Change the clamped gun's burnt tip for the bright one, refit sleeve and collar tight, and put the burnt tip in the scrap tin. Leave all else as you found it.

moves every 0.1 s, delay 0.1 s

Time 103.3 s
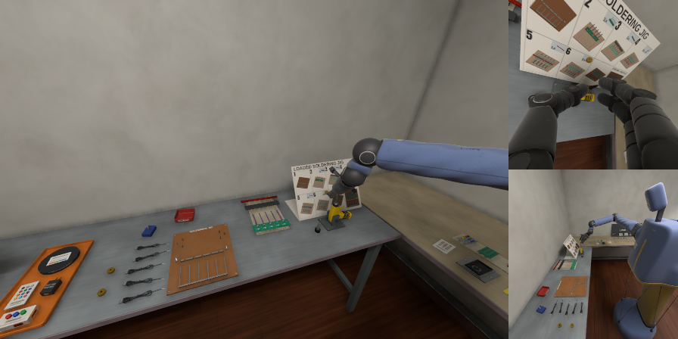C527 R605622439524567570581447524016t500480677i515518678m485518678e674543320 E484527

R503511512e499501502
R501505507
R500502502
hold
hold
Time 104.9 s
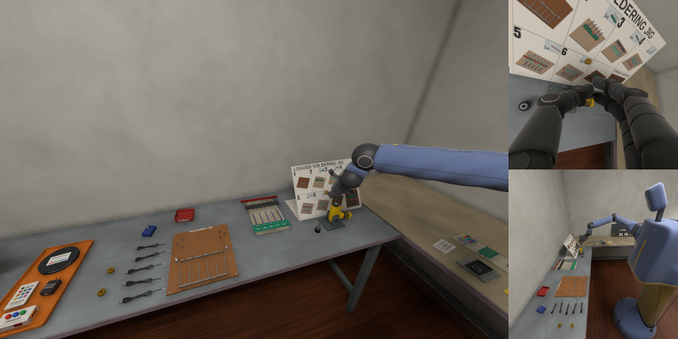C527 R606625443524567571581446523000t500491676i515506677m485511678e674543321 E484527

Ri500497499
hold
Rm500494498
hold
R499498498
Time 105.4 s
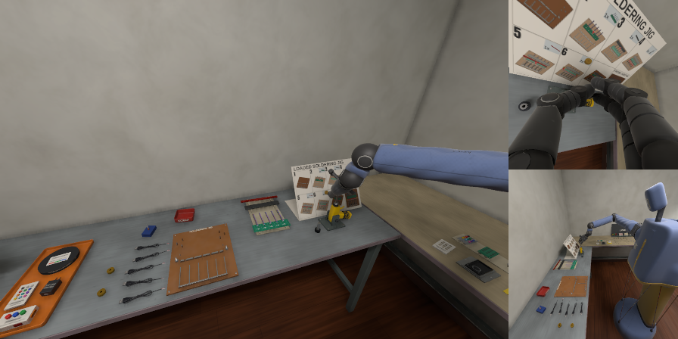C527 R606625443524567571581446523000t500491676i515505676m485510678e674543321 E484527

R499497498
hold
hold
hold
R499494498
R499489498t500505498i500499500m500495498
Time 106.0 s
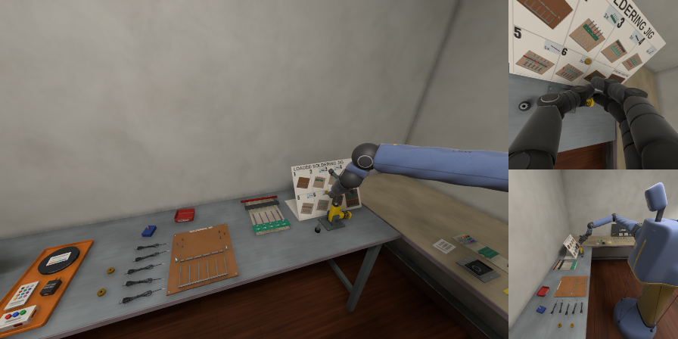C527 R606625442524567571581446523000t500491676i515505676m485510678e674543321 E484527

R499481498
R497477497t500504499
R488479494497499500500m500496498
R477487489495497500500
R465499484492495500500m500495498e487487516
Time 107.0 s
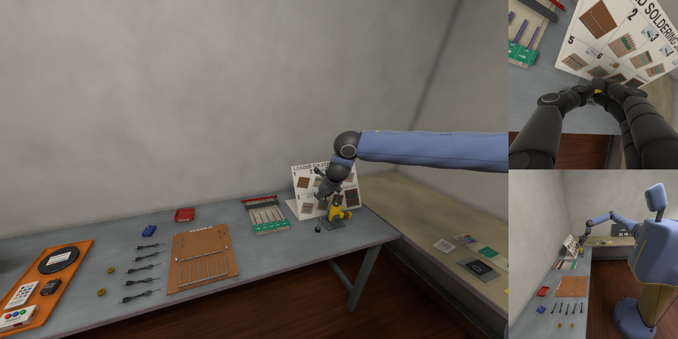C527 R582626431514581557577455545000t500491677i515505677m485511678e662533336 E484527

R455530479487492502500e476497526
R455529479487492501500e474498527
R455528479487492501500e473499527
R455529479487492502500e472503526
R456529479487492502500e473506525
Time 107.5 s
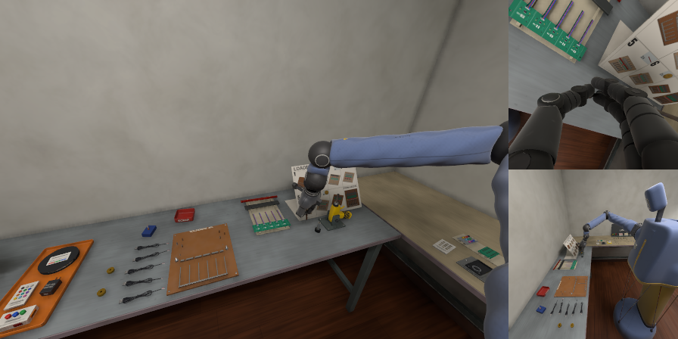C527 R558643420505592539570469564000t500491677i515505677m485511678e647531351 E484527

R455531478487492502500e470507526
R456529480488492502500
R460528481488493501500
R469528485491494501500
R479527491494496501500
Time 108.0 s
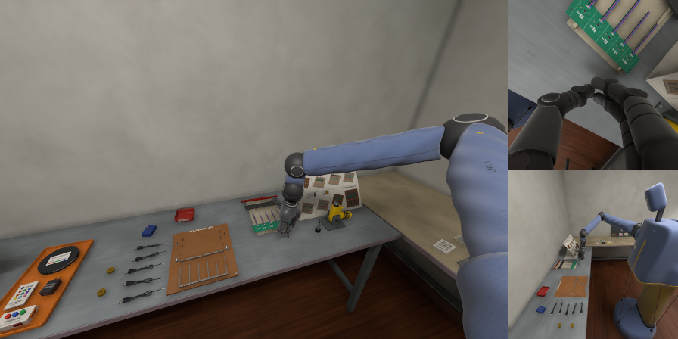C527 R536659410500598518561486578000t500491677i515505677m485511678e630535364 E484527

R490522497
R496517501
R499511503
R499507503
R499504503
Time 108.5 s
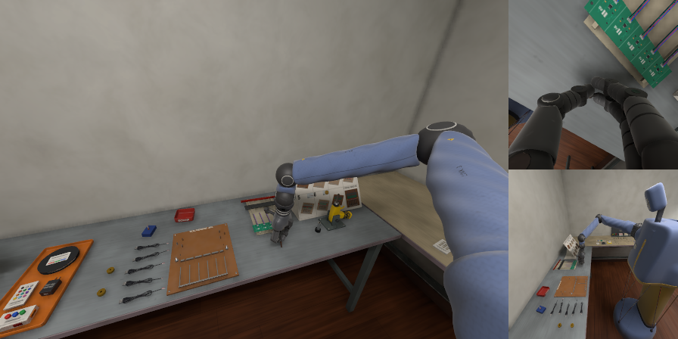C527 R532669410499599514559489580000t500491677i515505677m485511678e626540367 E484527

R499502501
hold
R500499499
hold
hold
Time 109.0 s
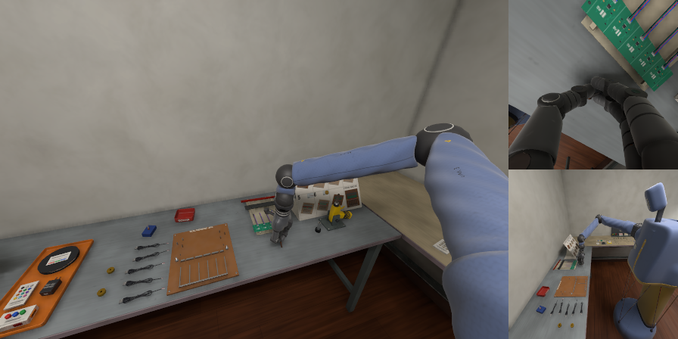C527 R532671411498599514559489580000t500491676i515505677m485511678e626541367 E484527

hold
hold
R499499499
hold
hold
hold
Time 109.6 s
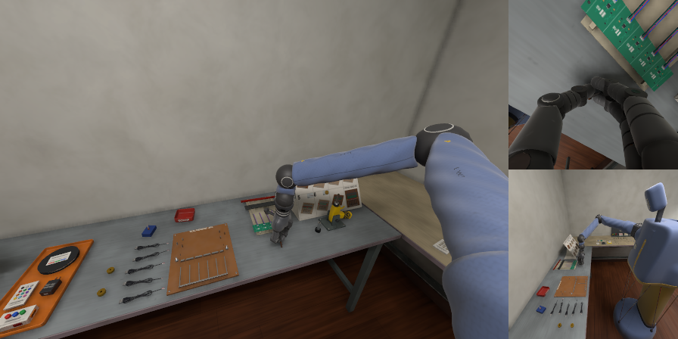C527 R532671411498599514559489580000t500491676i515505677m485511678e626541367 E484527

Rt500502499i500499500m500497499
Rt500501500i500499500m500499500
Rt500498500i500502500m500502500
Rt500497500i500503500m500503500
Rt500496500i500505500m500504500
Rt500491500i500509500m500508500
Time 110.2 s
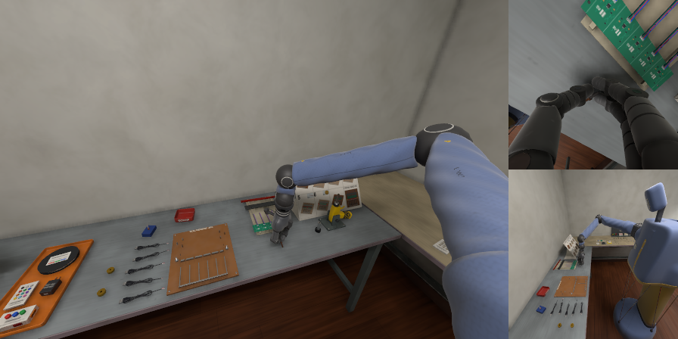C527 R532671411498599514559489580000t500488677i515508677m485514678e626541367 E484527

Rt500489500i500512501m500509500
Ri500510501m500506500
Ri500507501
hold
hold
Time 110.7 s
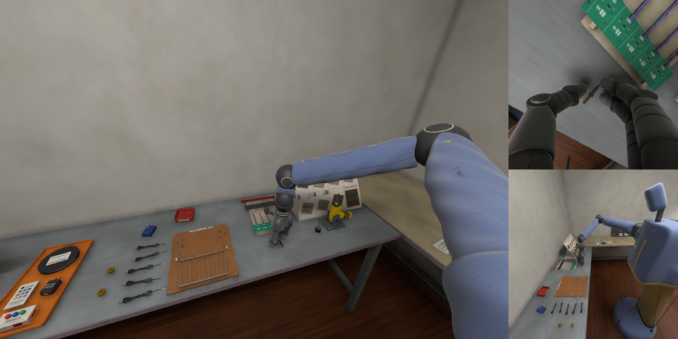C527 R532671411498599514559489580021t500477677i515521678m485522678e626541367 E484527

hold
hold
hold
hold
R499493499t500502500i500498500m500499500
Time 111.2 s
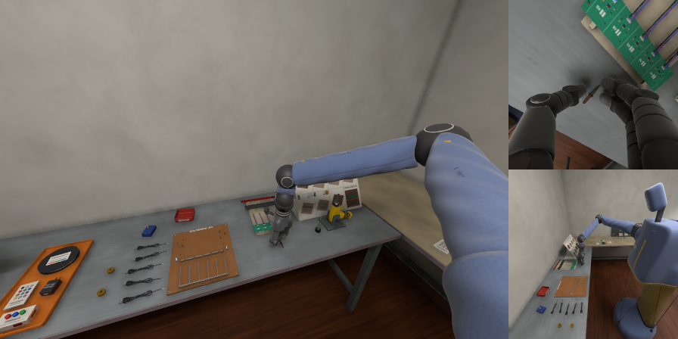C527 R532671411498599514559489580022t500477677i515521678m485522678e626541367 E484527

R498486499t500505499i500496499m500497499e502493498
R491478499501499501500t500501500i500498500m500499500e498488499
R481475499502498501500t500504499i500497499m500497499
R466478500504497501500t500499500i500499500m500499500
R453484501506496502500
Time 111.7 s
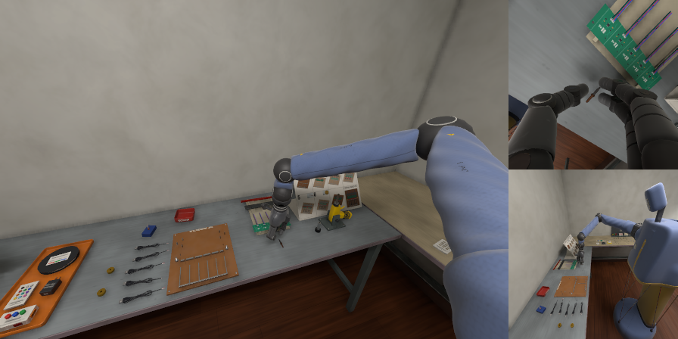C527 R524662411496598517557488581015t500481676i515518678m485519677e622536369 E484527

R445489501507495503500t500499501
R443491500507494503500i500501500e465498516
R441491499507494503500e462497516
R442491500507495503500e461498515
R443492500507495504500e462501513
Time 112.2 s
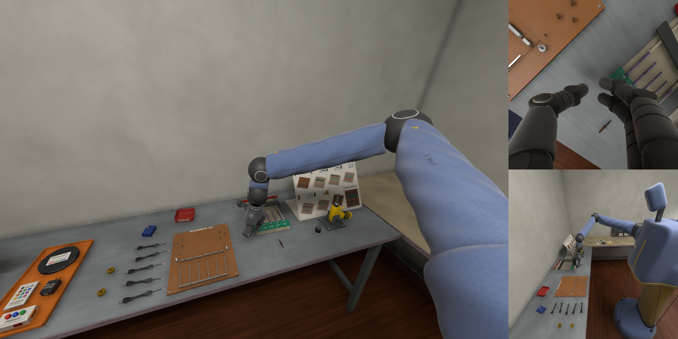C527 R495657412490595528550480584016t500480677i515519678m485519678e602534377 E484527

R442494500507494504500
R441496500507494504500
R441498500508495504500
R441499500508495504500
R442500500507494503500e457506508
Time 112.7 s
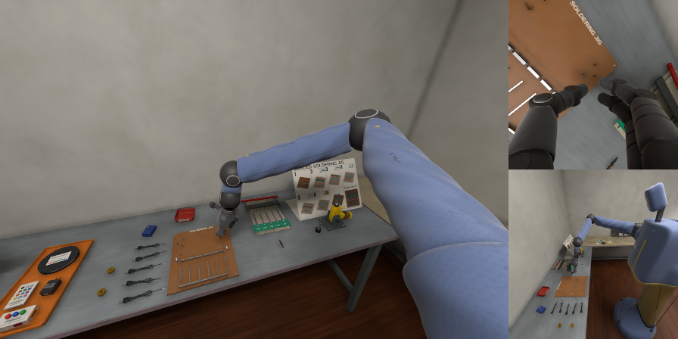C527 R465656413481590539543472586016t500480677i515519678m485519678e580535383 E484527

R441499501507494503500e456507507
R441499501508494504500e457507505
R442500500508495504500e458511504
R442500500508495504500e459511502
R441499500508494504500
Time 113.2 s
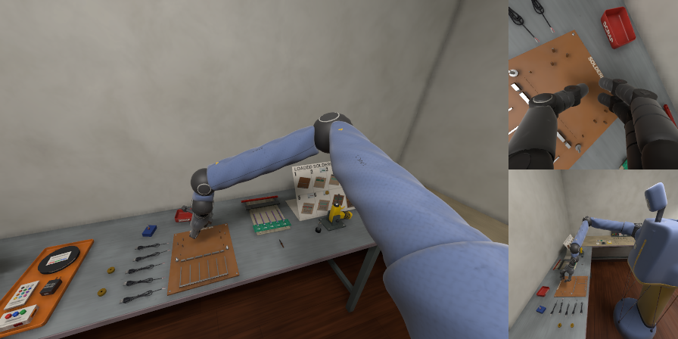C527 R434656415472584547537464586016t500480677i515519678m485519678e555538386 E484527

R443500501507494504500
R442499501507494504500
R442500501508495503500
R441500501508495503500
R442500501508494504500
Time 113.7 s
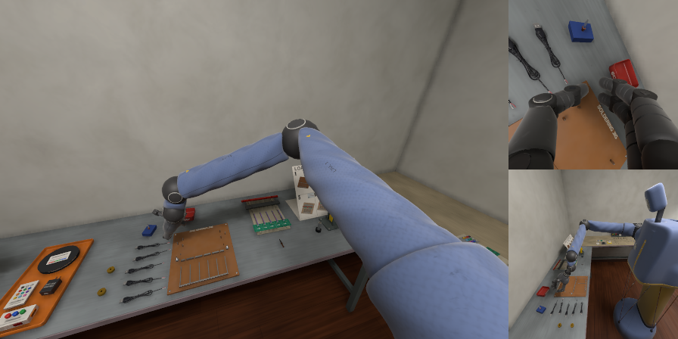C527 R404656416464576554530455584016t500480677i515519678m485519678e533543384 E484527

R442500501508494504500e455501490
R445501502507495504500e451494487
R452501504506495503500e458498488
R463505506505496502500e466501489
R477506506e475498490
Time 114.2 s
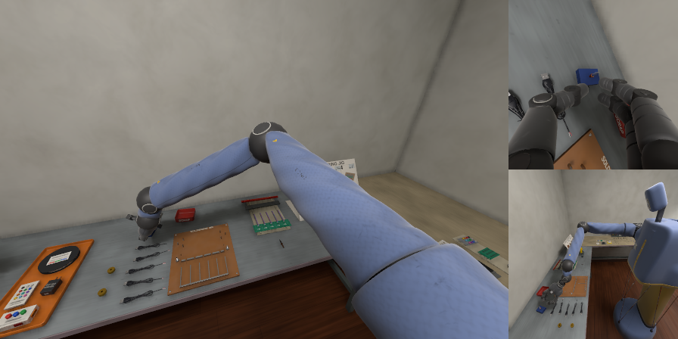C527 R378658418455568558526447581016t500480677i515519678m485519678e511542378 E484527

R489504505e483496493
R497502503e492500497
Re498501499
R501499500
hold
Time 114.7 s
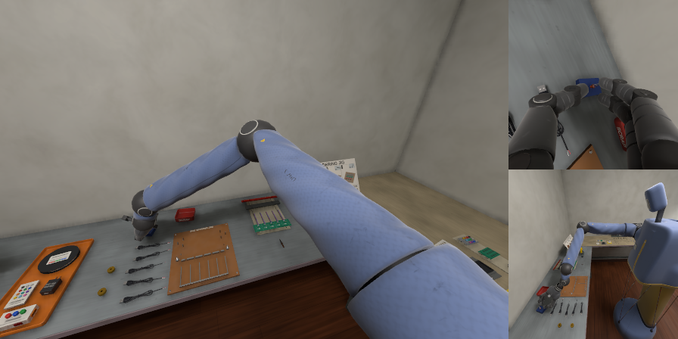C527 R374659420454567559525447581016t500480677i515519678m485519678e506540376 E484527

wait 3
R501500500
hold
R500499499
hold
hold
R497502502
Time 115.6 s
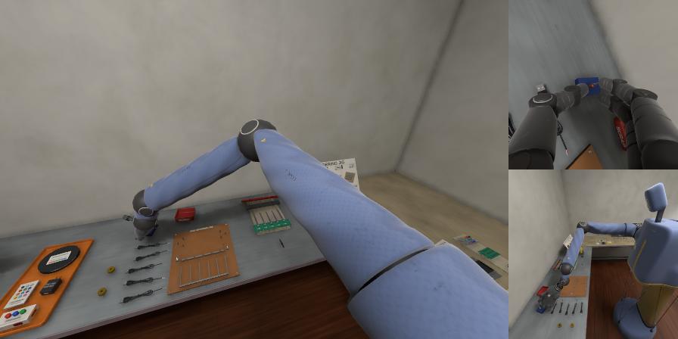C527 R375659420454567559525447581016t500480677i515519678m485519678e506540376 E484527

R494505506
R491510511
R489512514
R490511512
R492506508
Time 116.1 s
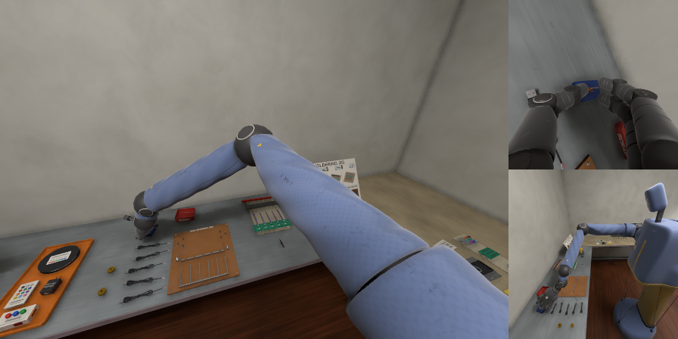C527 R371664425455567559525447581016t500480677i515519678m485519678e502545375 E484527

R496503503
R499500501
hold
hold
Rt500505499i500496500m500496500
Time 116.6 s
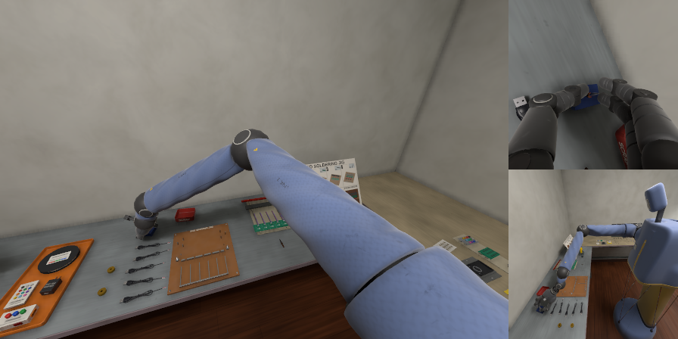C527 R370665427454567559525447581015t500481677i515519678m485519678e502546375 E484527

Rt500505500
R500499499t500505500i500495500m500496500
Rt500504500i500495500m500496500
Rt500505500i500495500m500496500
Rt500505500i500495500m500496500
Ri500495500m500496500
